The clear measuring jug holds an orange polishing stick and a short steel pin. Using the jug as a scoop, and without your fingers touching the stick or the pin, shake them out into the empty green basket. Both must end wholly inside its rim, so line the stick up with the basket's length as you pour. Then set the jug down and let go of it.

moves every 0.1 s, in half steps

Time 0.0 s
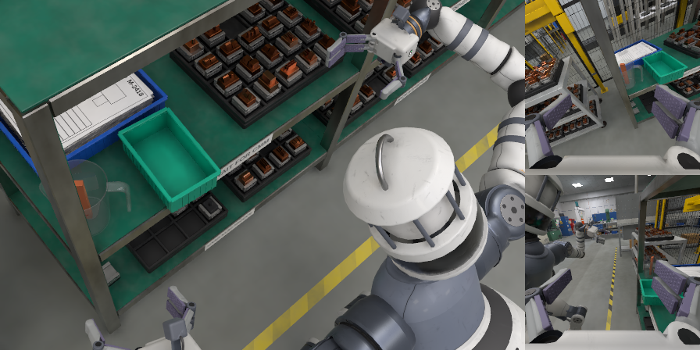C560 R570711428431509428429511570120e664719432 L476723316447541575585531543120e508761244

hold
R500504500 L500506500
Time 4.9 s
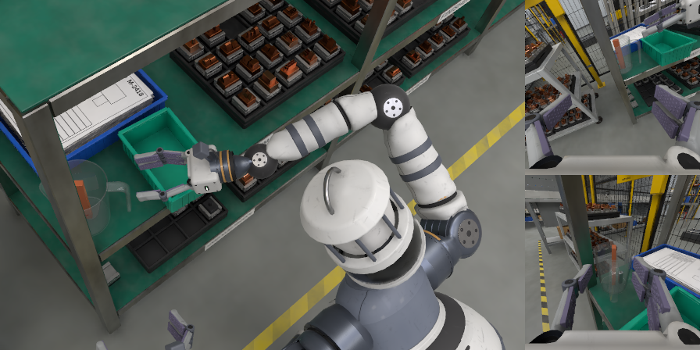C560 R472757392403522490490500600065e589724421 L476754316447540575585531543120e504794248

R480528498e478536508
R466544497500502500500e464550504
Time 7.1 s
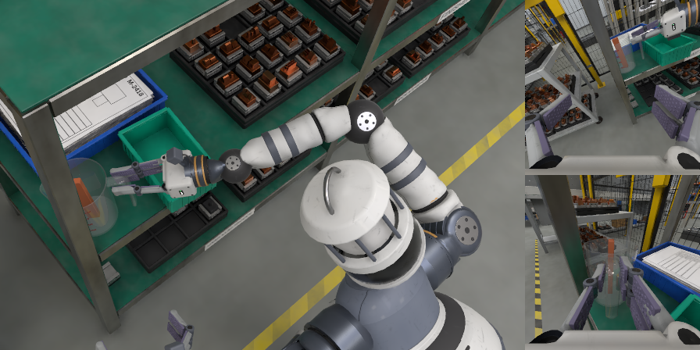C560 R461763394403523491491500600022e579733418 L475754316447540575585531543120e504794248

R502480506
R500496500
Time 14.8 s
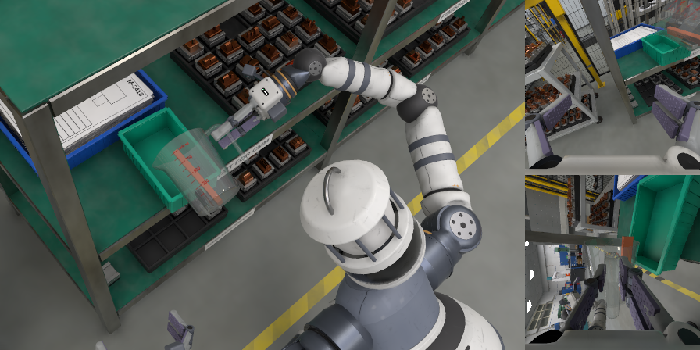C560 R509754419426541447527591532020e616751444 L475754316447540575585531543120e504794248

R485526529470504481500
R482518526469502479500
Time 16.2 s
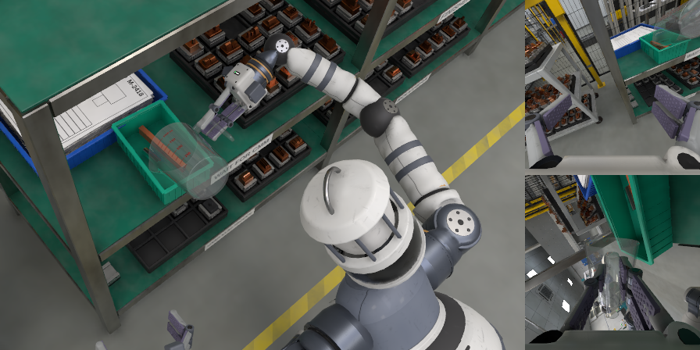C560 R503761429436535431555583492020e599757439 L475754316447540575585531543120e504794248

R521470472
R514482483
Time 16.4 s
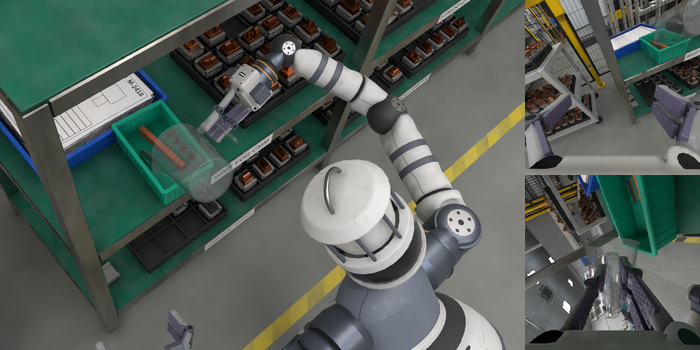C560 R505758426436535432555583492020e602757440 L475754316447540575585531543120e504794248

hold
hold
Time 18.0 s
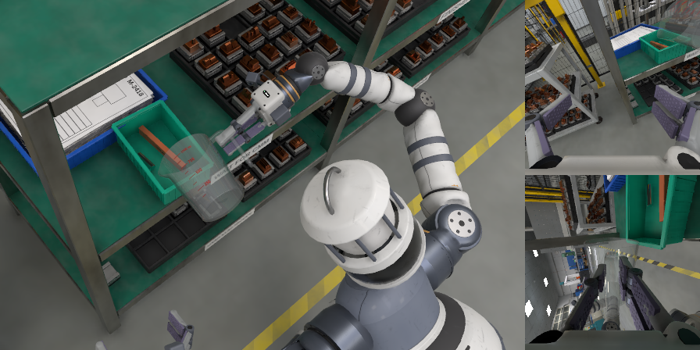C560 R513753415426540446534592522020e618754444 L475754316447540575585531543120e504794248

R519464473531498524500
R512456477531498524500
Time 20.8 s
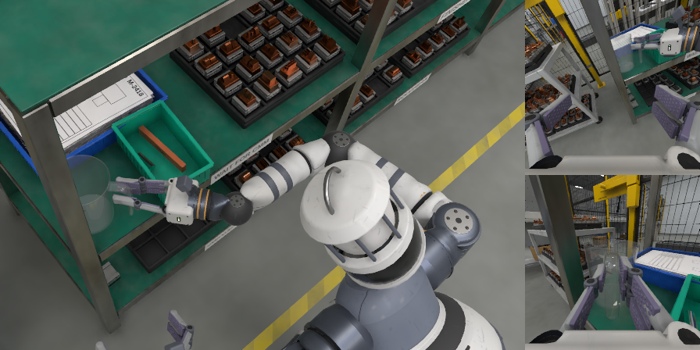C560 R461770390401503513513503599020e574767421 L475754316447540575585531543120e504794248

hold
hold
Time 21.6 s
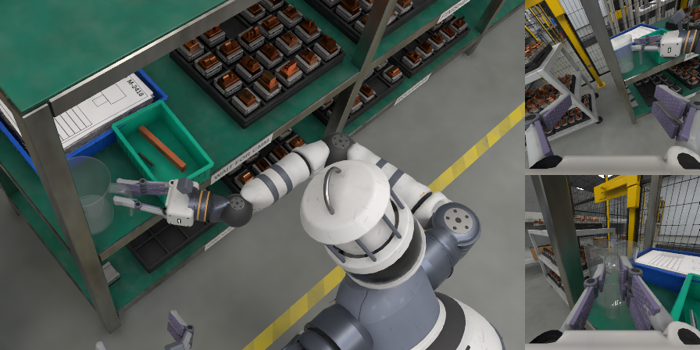C560 R461770390401502513513503599020e574768421 L475754316447540575585531543120e504794248

hold
hold
hold
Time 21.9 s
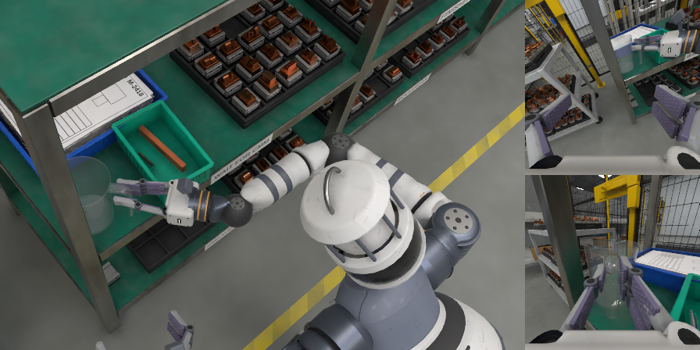C560 R461771390401502513513503599022e574768421 L475754316447540575585531543120e504794248

hold
hold
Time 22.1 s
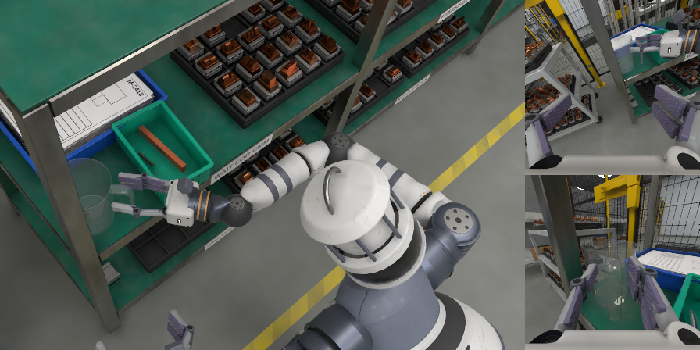C560 R461770390401502513513503599054e574768421 L475754316447540575585531543120e504794248

hold
hold
R506496500499500498510
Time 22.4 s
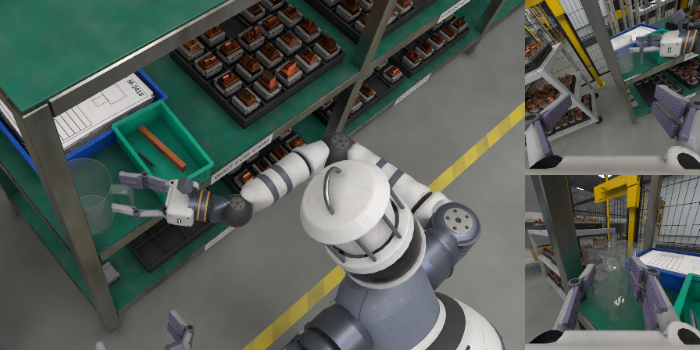C560 R461770390401502513513503599054e574768421 L475754316447540575585531543120e504794248

R523484499500500497500
R544466496500500497535
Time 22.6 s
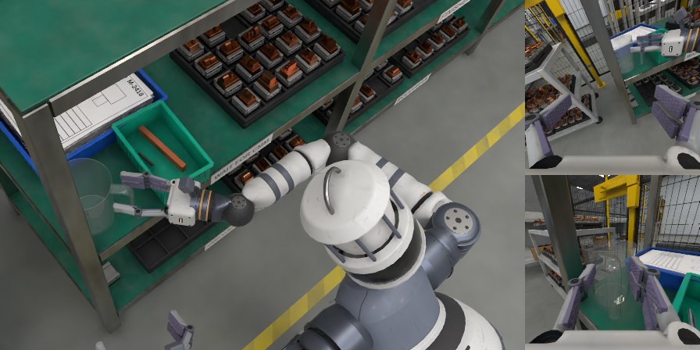C560 R463769390401503513513503599054e575767422 L475754316447540575585531543120e504794248

R567446493
R583430490500502500540
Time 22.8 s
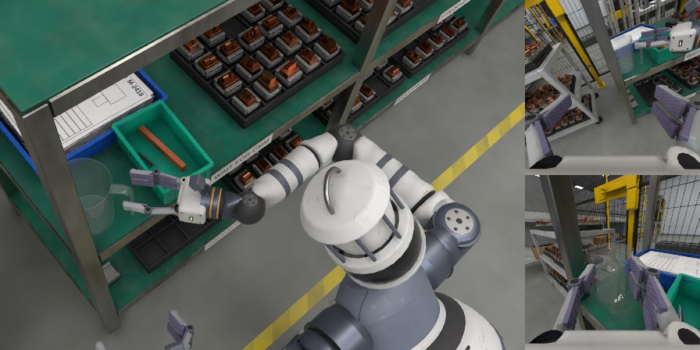C560 R469765390401504513513503599059e578764426 L475754316447540575585531543120e504794248

R592424487500500500540
R580434489500500500540
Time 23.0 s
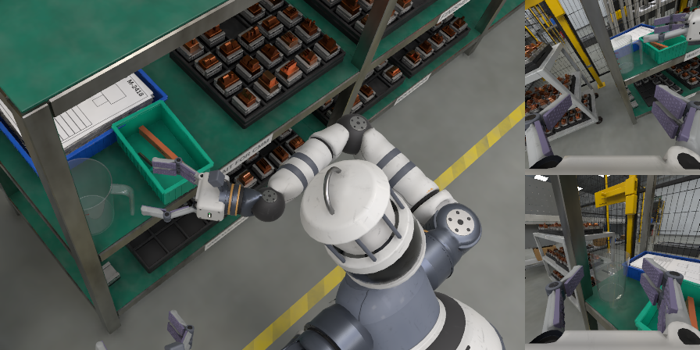C560 R479757388401503513513503599098e583759429 L475754316447540575585531543120e504794248

R546462495500500500522
R514486498
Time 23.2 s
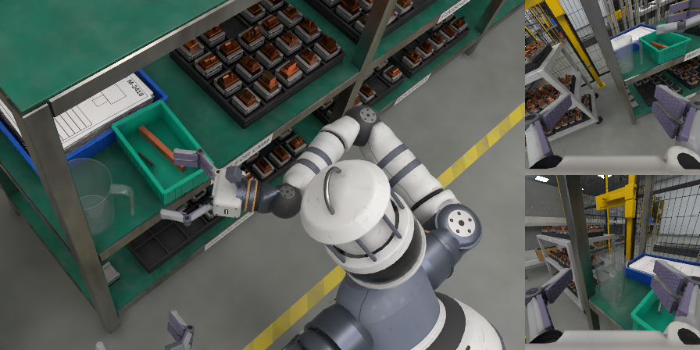C560 R485753387401503513513503599120e586756431 L475754316447540575585531543120e504794248

hold
hold
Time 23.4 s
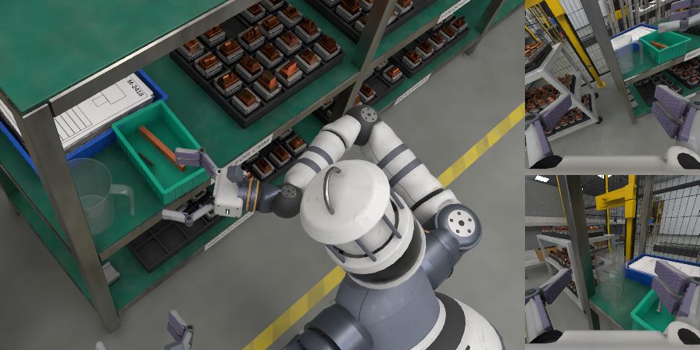C560 R485752388401503513513503599120e586756431 L475754316447540575585531543120e504794248

hold
hold
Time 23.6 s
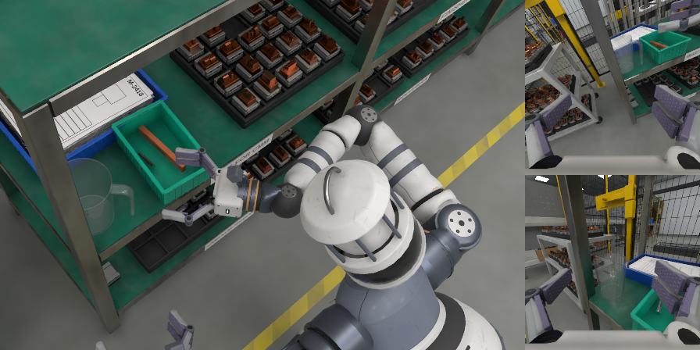C560 R485752388401503513513503599120e586756431 L475754316447540575585531543120e504794248

hold
hold
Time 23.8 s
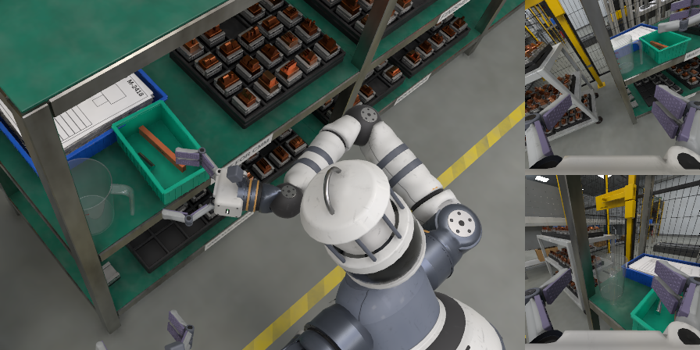C560 R485752388401503513513503599120e586756431 L475754316447540575585531543120e504794248

hold
hold
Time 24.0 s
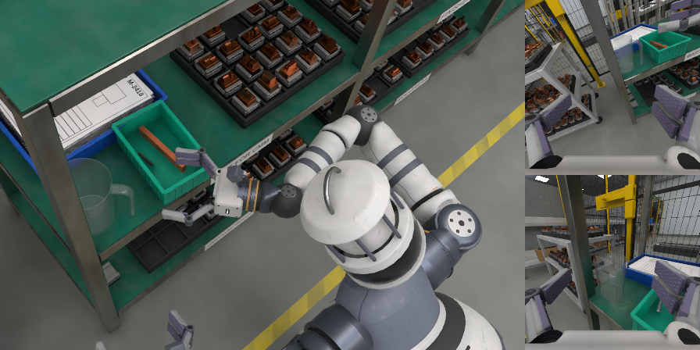C560 R485752388401503513513503599120e586756431 L475754316447540575585531543120e504794248

done
